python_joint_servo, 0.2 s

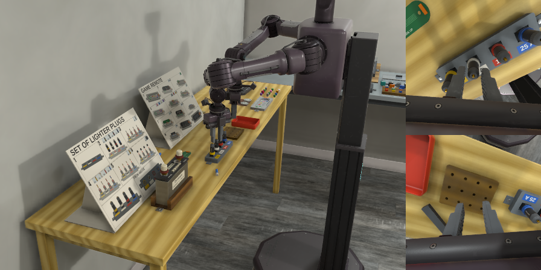R joints 91 31 -112 103 -69 -4 137, 439 -117 908, 0 0 -100, -40 92 0, 28. L joints 80 33 -102 98 -73 -11 118, 439 119 877, 0 0 -100, -59 -80 0, 25. Torso joints 795. Base. Camera -160 1788 1661, 34 -85 -40, -93 -37 1
right.servo_j([1.596, 0.548, -1.948, 1.794, -1.207, -0.063, 2.394])
right.gripper.move(0.028)
left.servo_j([1.391, 0.573, -1.785, 1.719, -1.281, -0.201, 2.068])
left.gripper.move(0.025)
torso.move(0.795)
base.move(0.000, 0.000, 0.000)

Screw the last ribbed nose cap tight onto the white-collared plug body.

right.servo_j([1.594, 0.547, -1.949, 1.793, -1.205, -0.064, 2.393])
left.servo_j([1.381, 0.576, -1.775, 1.709, -1.285, -0.196, 2.344])
left.gripper.move(0.014)
